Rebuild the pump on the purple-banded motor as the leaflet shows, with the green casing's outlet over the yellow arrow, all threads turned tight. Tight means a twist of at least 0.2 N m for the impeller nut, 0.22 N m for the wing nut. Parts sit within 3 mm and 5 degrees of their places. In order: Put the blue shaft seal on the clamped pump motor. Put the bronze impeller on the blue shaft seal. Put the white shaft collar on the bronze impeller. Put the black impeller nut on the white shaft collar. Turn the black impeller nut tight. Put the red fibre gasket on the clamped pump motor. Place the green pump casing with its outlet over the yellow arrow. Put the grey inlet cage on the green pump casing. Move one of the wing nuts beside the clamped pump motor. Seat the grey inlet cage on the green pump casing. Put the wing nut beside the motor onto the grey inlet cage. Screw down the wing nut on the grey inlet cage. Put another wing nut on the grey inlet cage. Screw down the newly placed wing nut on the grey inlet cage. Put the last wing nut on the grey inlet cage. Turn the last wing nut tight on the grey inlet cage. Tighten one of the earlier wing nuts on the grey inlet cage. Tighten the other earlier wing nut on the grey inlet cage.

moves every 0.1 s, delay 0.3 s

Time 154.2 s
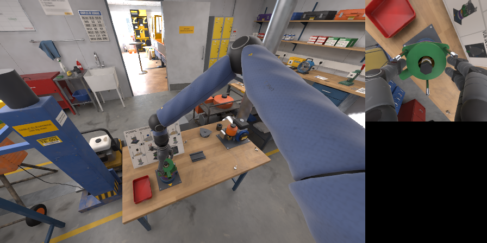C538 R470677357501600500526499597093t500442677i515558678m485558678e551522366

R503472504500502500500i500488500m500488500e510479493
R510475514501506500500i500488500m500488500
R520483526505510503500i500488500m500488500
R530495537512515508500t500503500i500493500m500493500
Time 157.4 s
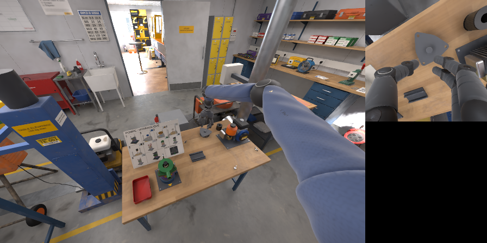C538 R549688462500600500599500485033t500472676i515527678m485527678e585559367

hold
hold
hold
hold
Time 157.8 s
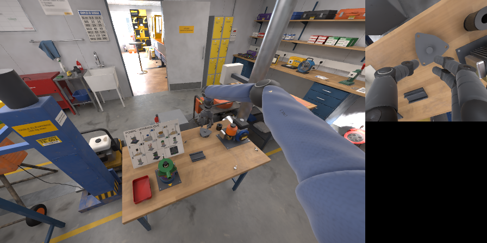C538 R548688462500600500599500485033t500472676i515527678m485527678e585559367

hold
R499498498
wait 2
R500500499
R502507502
R503516505
R504524507
R504526508
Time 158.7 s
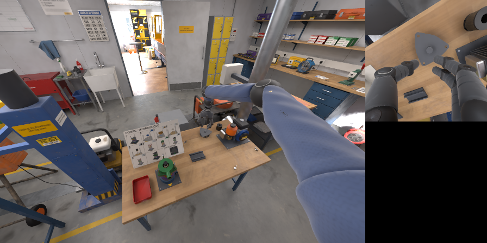C538 R549688462500600500599500485033t500472676i515527678m485527678e585559367

R504524505
R501518502501501500500
R501513499
R500510498
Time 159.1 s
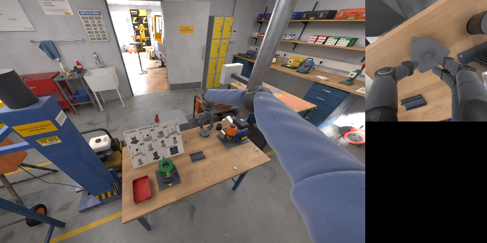C538 R551698465500600499599500485033t500472676i515527678m485527678e578568367

R499506497
hold
R499498499
hold
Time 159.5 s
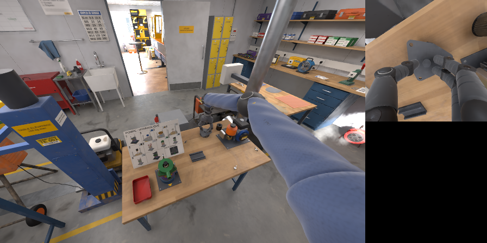C538 R552706466499600500599501484033t500472676i515527678m485527678e574574367

hold
Rt500504500i500496500m500496500
Rt500505500
Rt500505500i500495500m500496500
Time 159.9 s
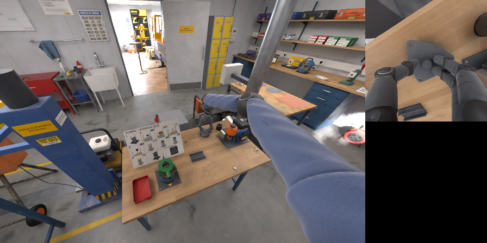C538 R551706466500600500599500484033t500472676i515527678m485527678e574574367

Rt500505500i500495500m500496500
Rt500505500i500496500m500496500
Rt500505500i500495500m500496500
Rt500505500i500495500m500496500
Rt500505500i500495500m500496500
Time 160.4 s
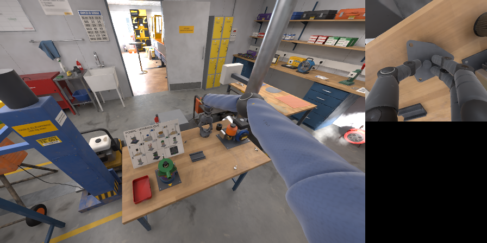C538 R551706467500600500599500484022t500477676i515521678m485522678e574574367

Rt500501500i500499500m500499500
Rt500506497i500496498m500496498
Rt500511495i500492497m500492497
Rt500514494i500489496m500489496
hold
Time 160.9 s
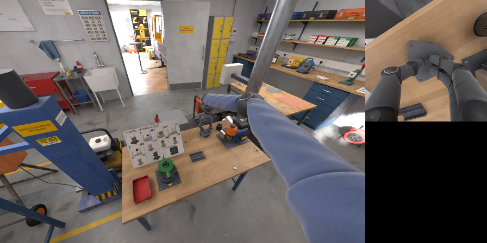C538 R551706467500600500599500484014t500482677i515517679m485519678e574574367

R499496498t500514494i500489496
R499493498
R500490498
R500488497
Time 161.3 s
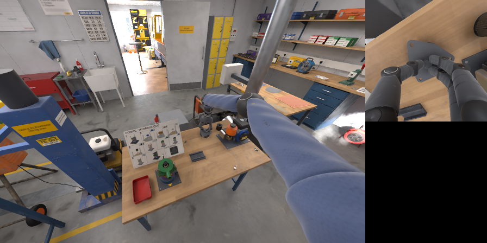C538 R551706466500600500599500484011t500483676i515516678m485517678e574574367

R499487497
R499486498
R500487498
R500491498
